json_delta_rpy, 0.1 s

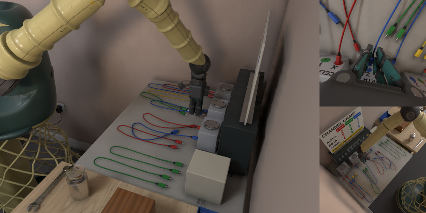R 804 -235 59, 1 1 -100, 60 80 1, 13. Base. Camera 400 -1113 709, 21 81 -55, 97 -26 0

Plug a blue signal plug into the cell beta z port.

{"arm": {"position": {"x": -0.5, "y": -0.4, "z": -1.3}, "grip": 0.00}}
